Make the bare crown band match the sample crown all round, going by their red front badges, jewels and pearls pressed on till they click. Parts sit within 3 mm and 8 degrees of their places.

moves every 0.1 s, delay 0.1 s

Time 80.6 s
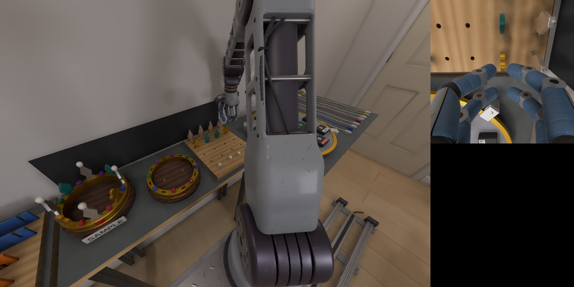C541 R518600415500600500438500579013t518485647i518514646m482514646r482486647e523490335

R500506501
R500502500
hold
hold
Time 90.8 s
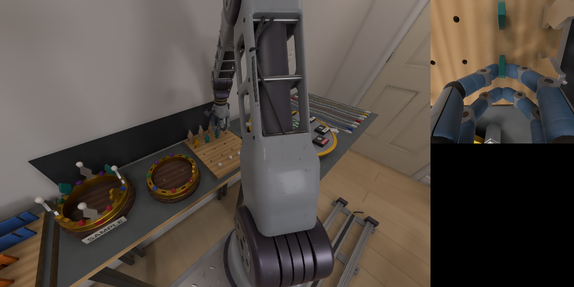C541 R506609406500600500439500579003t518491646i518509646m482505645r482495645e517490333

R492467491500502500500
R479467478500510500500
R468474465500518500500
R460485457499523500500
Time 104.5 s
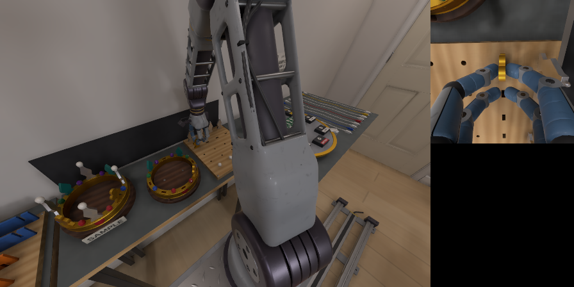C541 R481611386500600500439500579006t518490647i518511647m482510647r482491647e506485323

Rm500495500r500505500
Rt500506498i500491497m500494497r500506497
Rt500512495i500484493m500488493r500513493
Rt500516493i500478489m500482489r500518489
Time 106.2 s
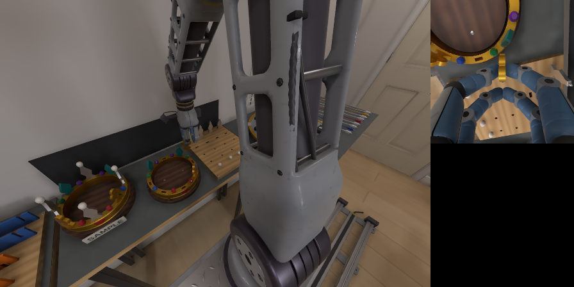C541 R473595362500600501462499593003t518491646i518510647m482506645r482495645e511474298

R482502442499520501500
R482503442499520501500
R482504442499519501500
R483505445499518501500
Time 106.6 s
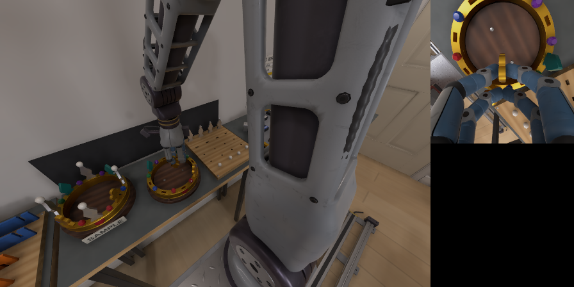C541 R466596337500600501491499600003t518491646i518510647m482506645r482495645e514471285

R487508457499514500500
R491510471499509500500
R495507485
hold
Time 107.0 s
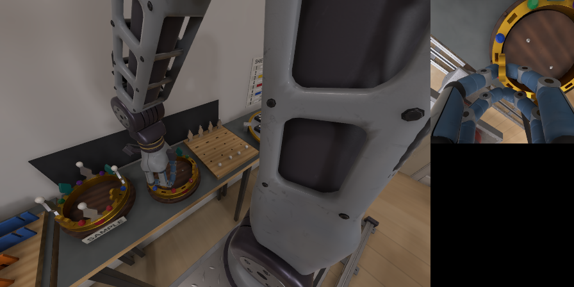C541 R460599318500600501512499599003t518491646i518510647m482506645r482495645e515470280

hold
R500500500
hold
R500501500
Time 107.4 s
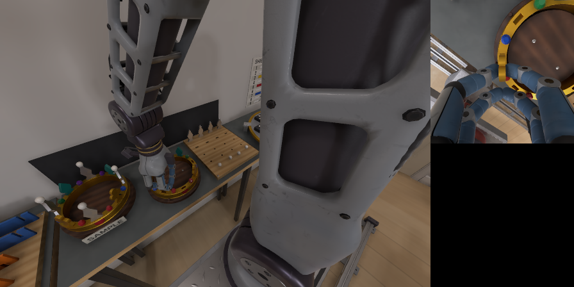C541 R460600317500600500513500599003t518491646i518510647m482506645r482495645e514470280

R500502501499500501500
R501504500
R501505500
R500506500
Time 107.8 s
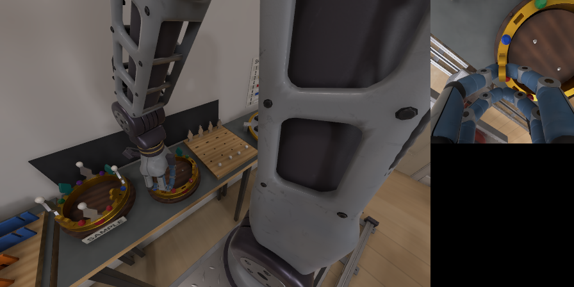C541 R460601317499600499513501599003t518491646i518510647m482506645r482495645e514470280

R500506500
R500506500
R500505500
R500505500
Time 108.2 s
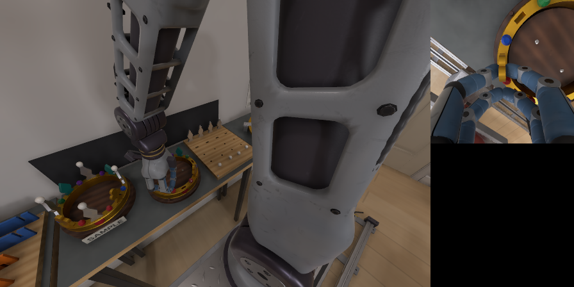C541 R460604317499600499513501599003t518491646i518510647m482506645r482495645e512471282

R500504500
hold
hold
R500500500t500509496i500486494m500489495r500511495
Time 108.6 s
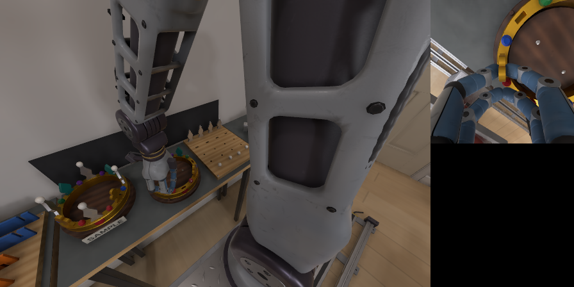C541 R460605317499600499513501599003t518491646i518510647m482506645r482495645e511471282

Rt500502499i500497499m500497499r500503499
R500499500t500499500i500501500m500501500r500499500
hold
R500498500t500499500m500501500
R500495500i500500499r500499500
R500486500t500496500i500503500m500503500r500497500
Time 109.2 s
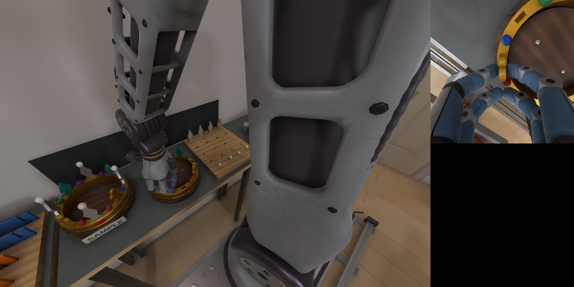C541 R460604317499600499513501599007t518489647i518512647m482508646r482493646e511471282

R500479502500499499500t500494499i500506499m500507500r500492500
R501478513500493499500i500505500m500507500
R501482526500485499500t500498500i500502500m500506501r500494501
R502489535500476498500
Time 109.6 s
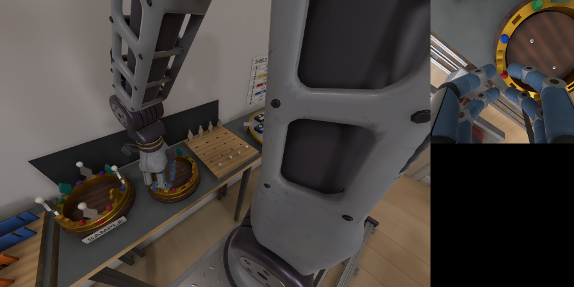C541 R460597319499600499509501600016t518484646i518516646m482513646r482487646e516470279

R502495539500470497500
R502499540501467497500r500499500
R503499539502466498500
R503500539502465498500
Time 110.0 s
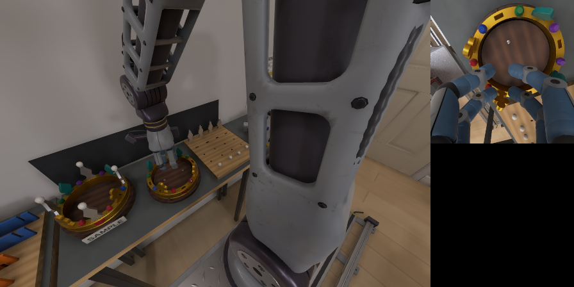C541 R461593335503600499467501595016t518484647i518516647m482516647r482485647e512471285

R503501539502465498500
R502501539502465498500
R502500539503466499500
R503501539503466499500
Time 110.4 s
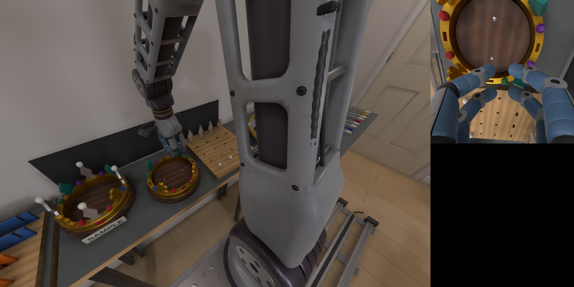C541 R462593352504600504424501566016t518484647i518516647m482516647r482484647e507473294

R503501539503466499500
R503501539503466499500
R503501539503465500500
R503501539503465500500
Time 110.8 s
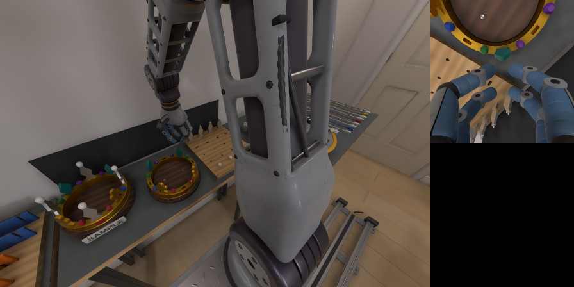C541 R463594369502600509402500520016t518484647i518516647m482516647r482484647e505476302

R503501540503466500500
R504502540503466501500
R503503539503466501500
R503506536503471501500
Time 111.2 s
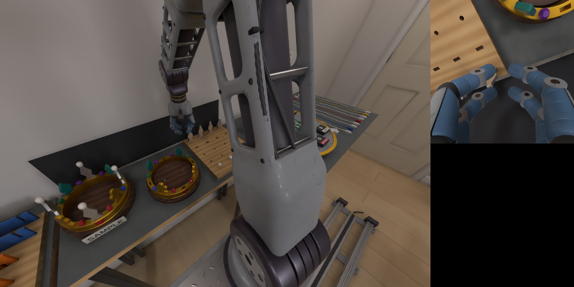C541 R465594387496599512405500469016t518484647i518516647m482516647r482484647e504480311

R503511531502477501500
R502515519501487500500
R500518506501496500500
R499515500
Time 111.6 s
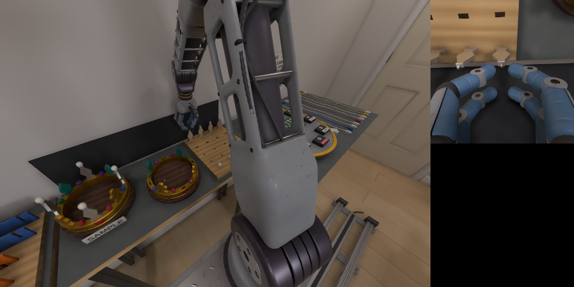C541 R466599400491599512421500439016t518484647i518516647m482516647r482484647e504485321

R500511499
R500506499
R500502500
hold
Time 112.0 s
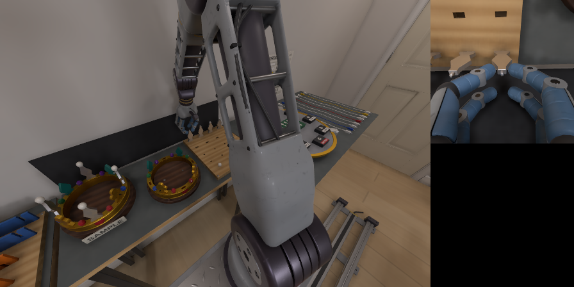C541 R465604400490599512421500439016t518484647i518516647m482516647r482484647e503486323

hold
Rt500502500i500498500m500498500r500502500
Rt500505500i500495500m500495500r500505500
R500500501
Rt500505500i500495500m500495500r500505500
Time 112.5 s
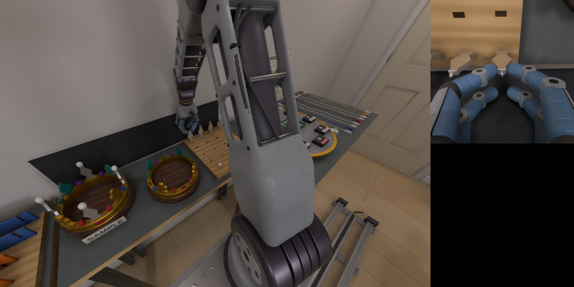C541 R465604400490599513421500439011t518487647i518514647m482513647r482487647e503486323

Rt500500499i500500499m500494500r500505500
Rt500499500r500505500
Rm500494500r500505500
Rt500503499i500496499m500497498r500503498
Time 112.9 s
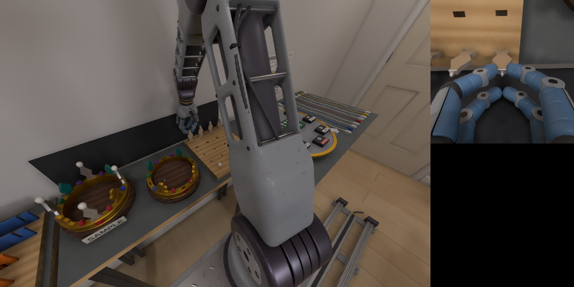C541 R465604400490599513421500439011t518487647i518514646m482507647r482492647e503486323

Rt500508497i500488496m500490495r500509495
Rt500513494i500481492m500483490r500516491
R500499500t500514494i500480491m500481490r500518491
R500498500t500514494
R500496500
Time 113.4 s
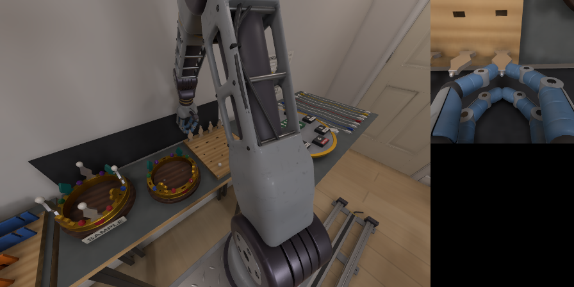C541 R466604400490599513421500439007t518489646i518511646m482505645r482494645e503486323

R500491500m500483491
R499485498
R494484490
R488485480
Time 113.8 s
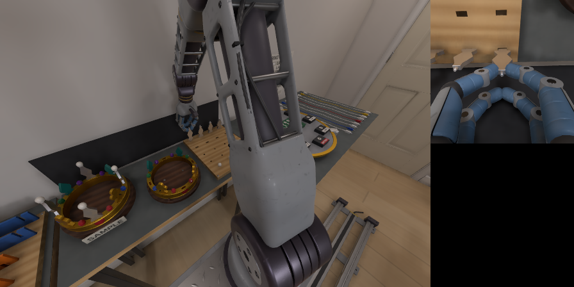C541 R465600400490599513421500439007t518489646i518511646m482505645r482494645e503485321

R481486468
R476488459
R473490454
R472492453
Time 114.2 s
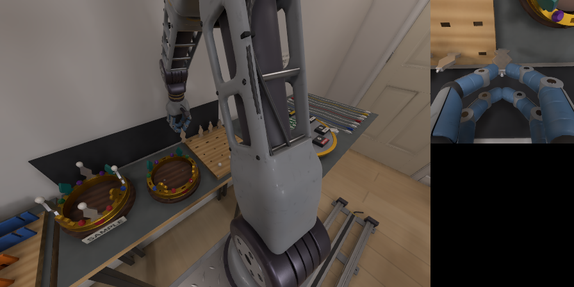C541 R458594387490599513421500439007t518489646i518511646m482505645r482494645e503480311

R473493455
R474496458
R480500466
R487504477
